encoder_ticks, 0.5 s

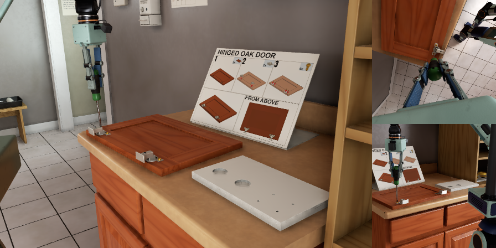R joints -48 36 26 77 -17 72 -71, 273 506 189, 1 -2 -100, -55 -84 1, 31. Torso joints 406. Base. Camera 319 -657 378, 20 93 -29, 98 -22 -3
1499,2456,2347,2929,1855,2862,1240,31,406,0,0,2048

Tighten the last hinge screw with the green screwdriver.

1402,2440,2196,2929,1949,2845,1926,22,406,0,0,2048
